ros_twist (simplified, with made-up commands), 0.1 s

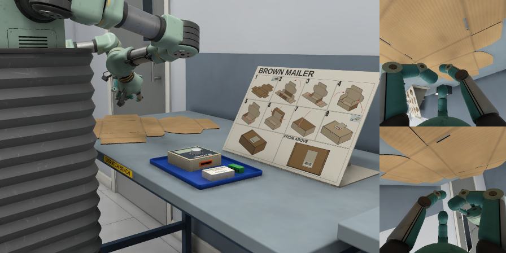R 514 119 936, 64 46 -61, -13 86 50, 9, tips 0 0 147, 16 10 108, -16 10 109. L 604 283 924, 16 -36 -92, 60 77 -20, 9, tips 0 0 146, 16 -9 108, -16 -10 108. Base. Camera -382 -1072 1125, 69 70 -20, 71 -70 0

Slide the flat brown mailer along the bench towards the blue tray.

right_twist: {linear: {x: -0.013, y: -0.088, z: -0.045}, angular: {x: -0.39, y: 0.33, z: -0.44}}
right_gripper: {position: 0.009}
right_thumb: {thumb_x: 0.000, thumb_y: 0.000, thumb_z: 0.000}
right_index: {index_x: 0.000, index_y: 0.000, index_z: 0.000}
right_middle: {middle_x: 0.000, middle_y: 0.000, middle_z: 0.000}
left_twist: {linear: {x: 0.000, y: 0.000, z: 0.000}, angular: {x: 0.00, y: 0.00, z: 0.00}}
left_gripper: {position: 0.009}
left_thumb: {thumb_x: 0.000, thumb_y: 0.000, thumb_z: 0.000}
left_index: {index_x: 0.000, index_y: 0.000, index_z: 0.000}
left_middle: {middle_x: 0.000, middle_y: 0.000, middle_z: 0.000}
cmd_vel: {linear: {x: 0.000, y: 0.000}, angular: {z: 0.00}}
